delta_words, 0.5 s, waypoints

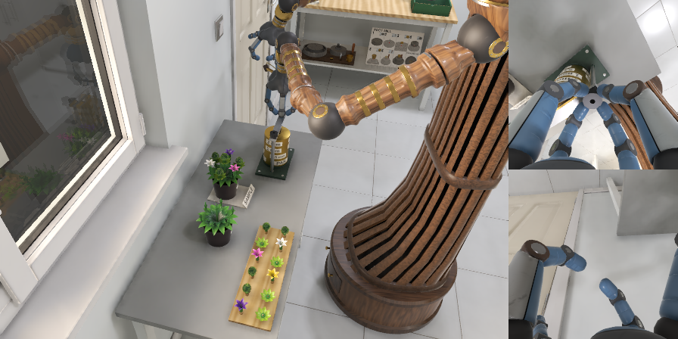R 49 819 1685, -34 93 11, -85 -26 -46, 36, tips 0 -28 163, 146 0 157, 0 28 162, -146 0 158. L 126 889 1380, 0 100 0, 12 0 99, 26, tips 0 22 180, 24 0 180, 0 -24 179, -22 0 179. Camera 1098, 1 66 75, 100 -2 0

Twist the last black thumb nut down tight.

R right 0t500500500i499500500m500500500r500500500 L down 1 near 1 cw 49 close 16t500486493i480501489m500520490r516499491
